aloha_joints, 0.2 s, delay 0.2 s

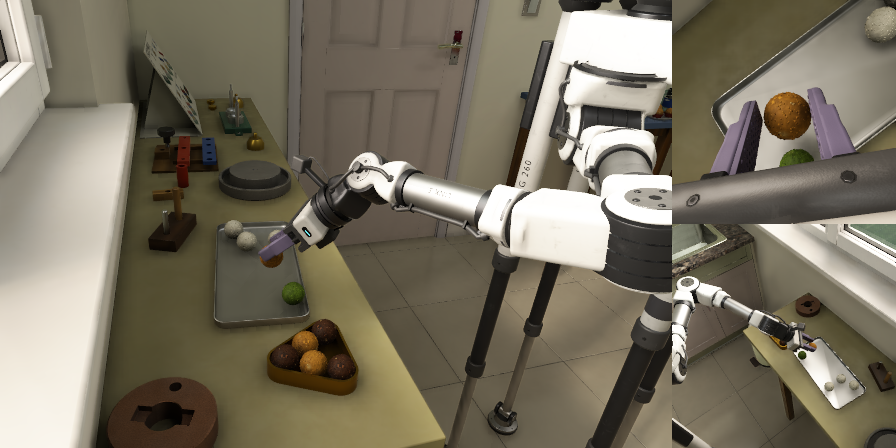R joints -37 91 100 128 131 46 -51, 667 -301 908, 41 -60 -69, -83 -55 -1, 39. Torso joints 640. Camera 1079 306 1352, -59 -65 -48, -76 65 6
[-0.646, 1.587, 1.749, 2.231, 2.281, 0.810, -0.895, 0.35, 0.640]

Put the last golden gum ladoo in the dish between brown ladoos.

[-0.923, 1.664, 1.783, 2.314, 2.166, 0.680, -0.739, 0.33, 0.641]
